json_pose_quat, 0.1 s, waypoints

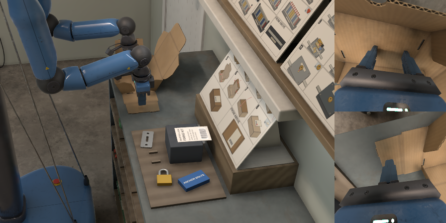R 450 -130 38, 5 16 -99, 3 99 16, 0. L 461 113 16, 13 0 -99, 2 100 0, 66. Base. Camera 160 -1668 1124, 20 79 -59, 97 -22 3
{"right": {"position": [0.450, -0.130, 0.038], "rotation": [0.023, 0.016, 0.996, 0.082], "gripper": 0.000}, "left": {"position": [0.461, 0.113, 0.016], "rotation": [0.067, 0.011, 0.998, 0.000], "gripper": 0.066}, "base": [0.000, 0.000, 0.000]}

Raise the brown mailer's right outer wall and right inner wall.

{"right": {"position": [0.457, -0.166, 0.025], "rotation": [0.000, 0.011, 1.000, -0.018]}, "left": {"position": [0.461, 0.113, 0.002], "rotation": [0.067, 0.011, 0.998, 0.001]}}
